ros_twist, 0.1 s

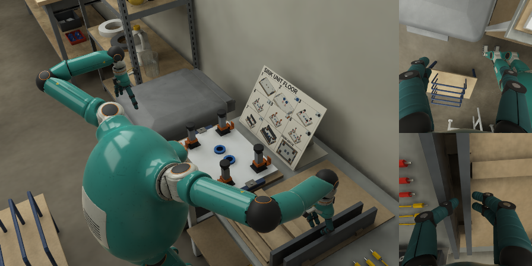R 363 -533 949, 1 2 -100, 19 98 2, 24, tips 0 -21 145, 12 20 147, -12 20 147. L 221 454 1075, 0 0 -100, 0 -100 0, 126, tips 0 75 145, 12 -74 147, -12 -74 147. Base. Camera -443 -1043 2158, 44 63 -64, 77 -63 -9

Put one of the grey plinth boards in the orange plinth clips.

right_twist: {linear: {x: 0.000, y: 0.000, z: 0.000}, angular: {x: 0.00, y: 0.00, z: 0.00}}
right_gripper: {position: 0.015}
right_thumb: {thumb_x: 0.000, thumb_y: 0.010, thumb_z: 0.000}
right_index: {index_x: 0.000, index_y: -0.010, index_z: 0.000}
right_middle: {middle_x: 0.000, middle_y: -0.010, middle_z: 0.000}
left_twist: {linear: {x: 0.000, y: 0.000, z: 0.000}, angular: {x: 0.00, y: 0.00, z: 0.00}}
left_gripper: {position: 0.126}
left_thumb: {thumb_x: 0.000, thumb_y: 0.000, thumb_z: 0.000}
left_index: {index_x: 0.000, index_y: 0.000, index_z: 0.000}
left_middle: {middle_x: 0.000, middle_y: 0.000, middle_z: 0.000}
cmd_vel: {linear: {x: 0.000, y: 0.000}, angular: {z: 0.00}}
